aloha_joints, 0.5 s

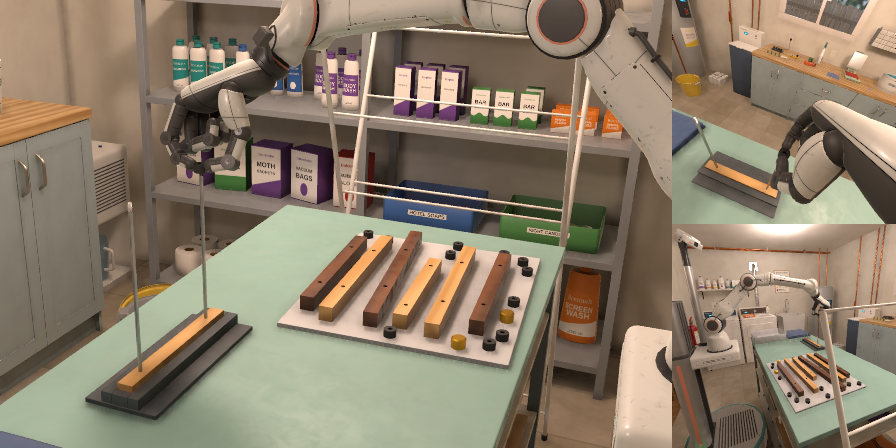R joints 13 39 62 17 56 -35, 843 -43 289, 1 34 -94, 100 -2 0, 6, tips 25 47 154, 26 84 157, 9 64 89, -14 60 80, -31 60 73. Torso joints 575. Base. Camera 221 1047 664, 32 -88 -34, -94 -35 2
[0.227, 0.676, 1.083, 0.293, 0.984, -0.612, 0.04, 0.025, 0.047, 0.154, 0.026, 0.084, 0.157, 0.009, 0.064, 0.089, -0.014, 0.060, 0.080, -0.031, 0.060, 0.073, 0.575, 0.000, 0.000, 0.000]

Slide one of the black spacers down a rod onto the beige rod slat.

[0.227, 0.730, 1.203, 0.445, 0.814, -0.705, 0.00, 0.025, 0.053, 0.151, 0.027, 0.077, 0.154, 0.009, 0.064, 0.089, -0.015, 0.061, 0.080, -0.031, 0.059, 0.072, 0.575, 0.000, 0.000, 0.000]
